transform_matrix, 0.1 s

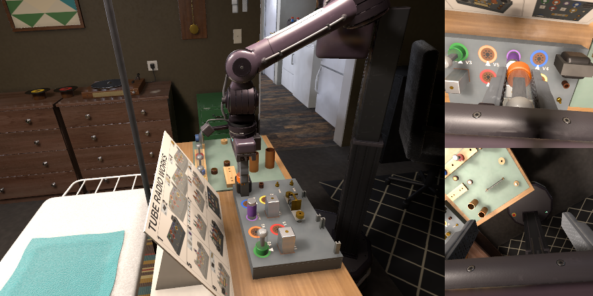R 435 88 574, 0 0 -100, 0 -100 0, 110. L 241 660 188, 0 -1 -100, 47 -88 1, 30. Base. Camera 41 1250 595, 35 -81 -46, -93 -37 -5
right matrix: 1.000 0.001 -0.001 0.435 0.001 -1.000 -0.002 0.088 -0.001 0.002 -1.000 0.574; gripper: 0.110
left matrix: 0.880 0.475 0.001 0.241 0.475 -0.880 -0.007 0.660 -0.002 0.006 -1.000 0.188; gripper: 0.030
base: 0.000 0.000 0.000

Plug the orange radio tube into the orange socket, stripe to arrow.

right matrix: 1.000 0.002 -0.001 0.436 0.002 -1.000 -0.002 0.088 -0.001 0.002 -1.000 0.574
left matrix: 0.880 0.474 -0.001 0.203 0.474 -0.880 -0.003 0.695 -0.003 0.002 -1.000 0.162; gripper: 0.000
